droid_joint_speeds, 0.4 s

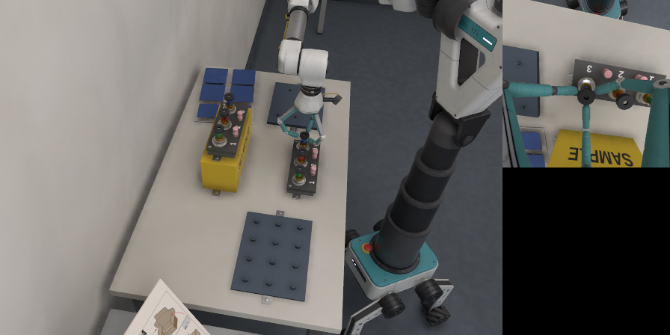R joints 63 64 -84 122 -110 80 -161, 348 -221 58, 0 0 -100, 77 64 0, 35, tips 0 -24 167, 21 12 167, -21 12 168. Torso joints 481. Base. Camera 886 683 1063, -25 -63 -74, -94 35 2

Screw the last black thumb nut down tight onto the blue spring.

[-0.01, 0.01, 0.01, 0.00, 0.00, 0.00, 0.05, 0.86, 0.000, 0.011, 0.000, -0.009, -0.005, 0.000, 0.013, -0.007, -0.002, 0.000, 0.000, 0.000, 0.000]
